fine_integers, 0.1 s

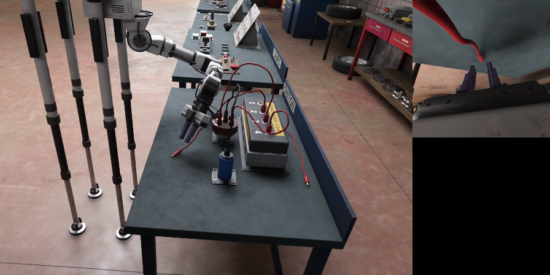R 490 -388 849, -40 -38 -84, 69 -72 0, 25. Base. Camera 567 -1422 1502, 1 85 -53, 100 3 6
48986,-38764,84860,26203,10515,-7827,2494,0,0,0

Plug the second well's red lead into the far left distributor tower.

47768,-39762,82991,26338,11055,-6962,2494,-8,-20,-1
